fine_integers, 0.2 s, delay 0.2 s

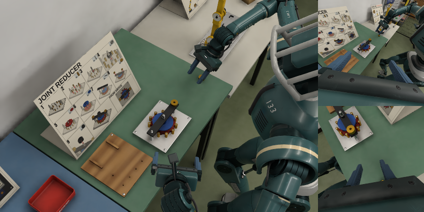R 375 -249 101, 37 37 -85, 76 -65 4, 51. L 368 266 321, 13 -85 -51, -99 -13 -3, 110. Base. Camera 340 815 1363, 10 -57 -82, -97 -23 4
37540,-24897,10117,-25864,-12082,-7537,5106,36777,26562,32104,17083,-15289,10037,11000,0,0,0

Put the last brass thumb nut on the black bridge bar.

35088,-30640,8500,-24936,-9855,-10353,5106,36788,26570,32097,17094,-15295,10033,11000,4,4,0
